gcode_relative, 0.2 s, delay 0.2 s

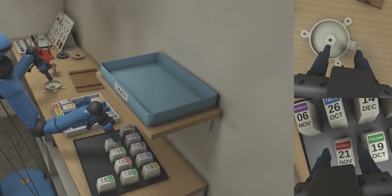R 545 -421 98, 43 -7 -90, -16 -99 0, 59. L 398 350 111, 39 0 -92, 0 -100 0, 55. Base. Camera 21 -1544 1141, 45 71 -54, 86 -51 6

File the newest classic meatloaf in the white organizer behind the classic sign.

T1 G91 G1 X-0.7 Y0.5 Z-11.4 A0.0 B0.0 C0.0 S55.1
